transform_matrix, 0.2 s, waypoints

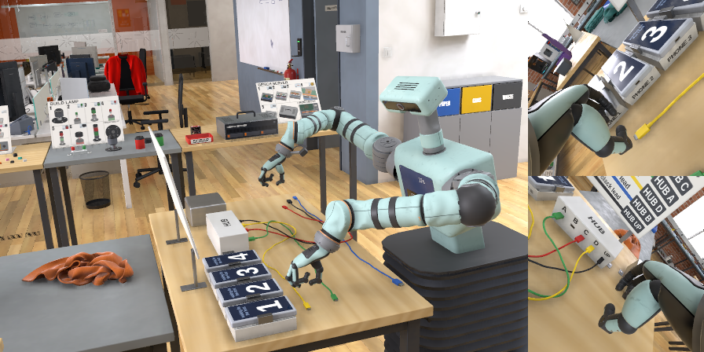R 499 -328 131, 0 0 -100, 100 0 0, 15, tips 14 20 91, 14 59 92, 5 37 62. L 604 268 58, 0 0 -100, -100 4 0, 10, tips 14 -23 90, 14 -56 91, 5 -36 62. Base. Camera 1011 1408 696, -26 -93 -28, -96 28 -5
right matrix: -0.001 1.000 -0.004 0.499 1.000 0.001 0.000 -0.328 0.000 -0.004 -1.000 0.131; gripper: 0.015; thumb: 0.014 0.020 0.091; index: 0.014 0.059 0.092; middle: 0.005 0.037 0.062
left matrix: -0.041 -0.999 0.003 0.604 -0.999 0.041 -0.001 0.268 0.001 -0.003 -1.000 0.058; gripper: 0.010; thumb: 0.014 -0.023 0.090; index: 0.014 -0.056 0.091; middle: 0.005 -0.036 0.062
base: 0.000 0.000 0.000

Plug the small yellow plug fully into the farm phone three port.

right thumb: 0.014 0.021 0.091; index: 0.014 0.059 0.091
left matrix: -0.032 -0.999 0.002 0.603 -0.999 0.032 -0.001 0.263 0.001 -0.002 -1.000 0.031; index: 0.014 -0.056 0.092; middle: 0.005 -0.037 0.062
